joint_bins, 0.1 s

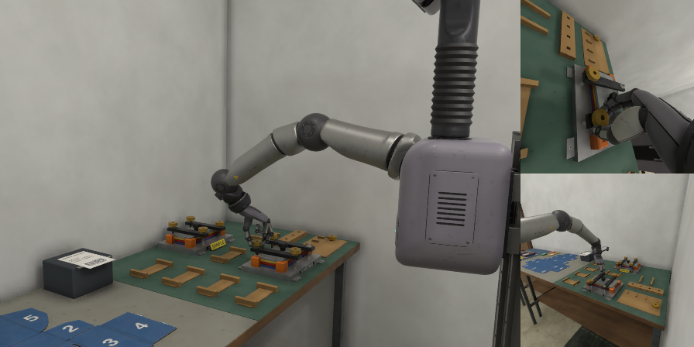R joints 109 20 6 54 142 85 -33, 508 -358 921, 0 0 -100, -84 -54 0, 20, tips 12 23 104, 20 57 105, 6 55 105, -9 37 47. Torso joints 810. Base. Camera 105 853 1307, 31 -94 -15, -95 -31 2

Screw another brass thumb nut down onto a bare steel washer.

126 131 135 126 124 131 132 19 128 128 128 128 128 128 128 128 128 128 128 128 128 128 128 128
